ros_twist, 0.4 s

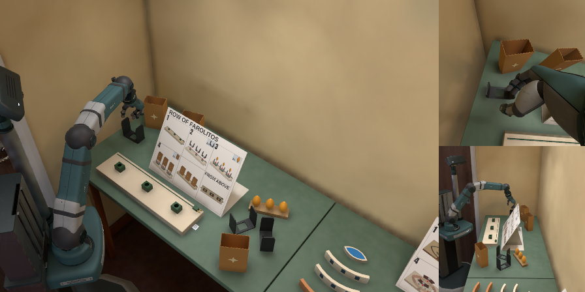R 310 579 165, -47 14 -87, 86 27 -43, 33, tips 15 23 125, 24 70 125, 6 72 125. Base. Camera 364 -952 1451, 17 69 -70, 98 -21 2

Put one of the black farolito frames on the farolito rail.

twist: {linear: {x: 0.055, y: -0.014, z: -0.050}, angular: {x: -0.25, y: 0.45, z: -1.38}}
gripper: {position: 0.026}
thumb: {thumb_x: 0.000, thumb_y: 0.012, thumb_z: 0.000}
index: {index_x: 0.000, index_y: -0.002, index_z: 0.000}
middle: {middle_x: 0.000, middle_y: -0.003, middle_z: -0.001}
cmd_vel: {linear: {x: 0.000, y: 0.000}, angular: {z: 0.000}}
